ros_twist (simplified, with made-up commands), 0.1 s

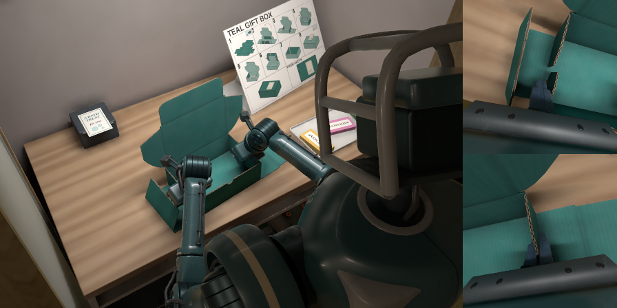R 613 -90 18, 48 9 -87, 19 -98 0, 2. L 513 139 50, 33 6 -94, 20 -98 1, 0. Base. Camera -182 369 1000, 61 -33 -73, -47 -88 0

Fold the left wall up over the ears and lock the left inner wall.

right_twist: {linear: {x: 0.000, y: 0.000, z: 0.000}, angular: {x: 0.00, y: 0.00, z: 0.00}}
right_gripper: {position: 0.000}
left_twist: {linear: {x: 0.015, y: -0.132, z: -0.008}, angular: {x: 0.00, y: 0.00, z: 0.00}}
left_gripper: {position: 0.000}
cmd_vel: {linear: {x: 0.000, y: 0.000}, angular: {z: 0.00}}
